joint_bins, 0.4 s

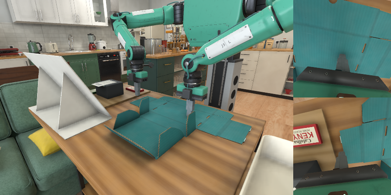R joints 84 34 -116 106 -106 64 -111, 507 -147 38, 1 -1 -100, -13 99 -1, 0. L joints 83 36 -121 112 69 -60 92, 459 159 15, 1 1 -100, -15 99 1, 0. Torso joints 703. Base. Camera 957 504 303, -58 -74 -35, -78 62 -2

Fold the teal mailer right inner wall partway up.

124 131 125 128 122 124 128 0 128 128 128 128 128 128 128 1 128 128 128 128
